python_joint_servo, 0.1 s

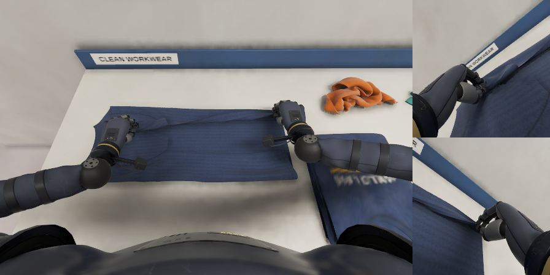R joints 52 63 -96 118 -26 -58 107, 527 -253 834, 52 0 -85, 85 0 52, 0, tips 16 46 122, 22 59 125, 5 57 125, -12 54 122, -27 56 109. L joints 19 67 -67 129 -32 -60 97, 456 246 843, 52 -1 -86, -86 1 -52, 0, tips 15 -45 122, 21 -58 126, 4 -58 124, -12 -53 121, -28 -55 109. Torso joints 693. Base. Head 0 60. Camera 117 0 1387, 50 0 -87, 0 -100 0
right.servo_j([0.903, 1.098, -1.668, 2.053, -0.448, -1.016, 1.868])
right.gripper.move(0.000)
right.move_thumb(0.016, 0.046, 0.122)
right.move_index(0.022, 0.059, 0.125)
right.move_middle(0.005, 0.057, 0.125)
right.move_ring(-0.012, 0.054, 0.122)
right.move_little(-0.027, 0.056, 0.109)
left.servo_j([0.337, 1.167, -1.168, 2.258, -0.555, -1.042, 1.692])
left.gripper.move(0.000)
left.move_thumb(0.015, -0.045, 0.122)
left.move_index(0.021, -0.058, 0.126)
left.move_middle(0.004, -0.058, 0.124)
left.move_ring(-0.012, -0.053, 0.121)
left.move_little(-0.028, -0.055, 0.109)
torso.move(0.693)
base.move(0.000, 0.000, 0.000)
head.move(-0.001, 1.051)

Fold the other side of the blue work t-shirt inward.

right.servo_j([0.898, 1.102, -1.669, 2.061, -0.454, -1.021, 1.870])
right.move_thumb(0.017, 0.058, 0.116)
right.move_index(0.021, 0.047, 0.121)
right.move_middle(0.005, 0.054, 0.123)
left.servo_j([0.306, 1.183, -1.173, 2.283, -0.588, -1.060, 1.710])
left.move_thumb(0.017, -0.058, 0.116)
left.move_index(0.020, -0.047, 0.121)
left.move_middle(0.004, -0.054, 0.123)
left.move_little(-0.027, -0.055, 0.109)
